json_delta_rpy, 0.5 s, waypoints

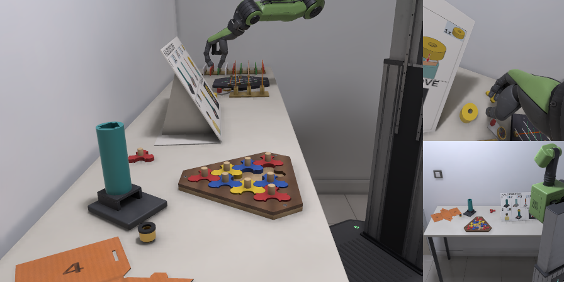R 423 -464 136, 9 -12 -99, 58 -80 15, 23, tips 15 28 125, 24 66 125, 7 66 125, -10 41 66. Base. Camera 1015 788 344, -38 -86 -35, -90 42 -4

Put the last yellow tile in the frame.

{"arm": {"position": {"x": 45.1, "y": -139.2, "z": -57.6}, "rotation": {"roll": 4.1, "pitch": 5.0, "yaw": -23.4}, "thumb": {"thumb_x": 0.1, "thumb_y": -0.6, "thumb_z": 0.0}, "index": {"index_x": 0.0, "index_y": 0.1, "index_z": 0.0}, "middle": {"middle_x": 0.0, "middle_y": 0.1, "middle_z": 0.0}, "ring": {"ring_x": 0.0, "ring_y": 0.0, "ring_z": 0.1}}}
